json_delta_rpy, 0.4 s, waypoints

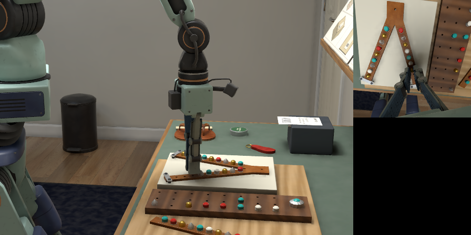R 400 -207 66, 1 0 -100, 3 -100 0, 11. Base. Camera 119 -1340 498, 20 94 -27, 98 -21 0

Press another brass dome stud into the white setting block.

{"arm": {"position": {"x": -0.1, "y": -0.6, "z": -12.5}, "rotation": {"roll": -0.1, "pitch": 0.0, "yaw": 0.0}, "grip": 0.00}, "base": {"forward": 0.0, "left": 0.1, "turn_left": 0.0}}
